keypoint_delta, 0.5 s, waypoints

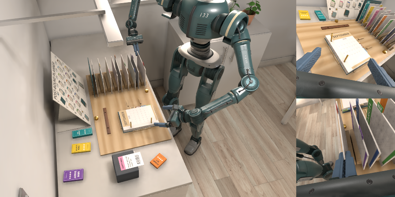R -55 1051 1443, 22 62 -75, -96 0 -28, 3. L 86 1050 889, -79 46 39, 41 -7 91, 110. Base. Camera 1199, 1 72 70, 100 -2 0

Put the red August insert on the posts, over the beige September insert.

R488336507505444467513445470 L500500500 B500500500
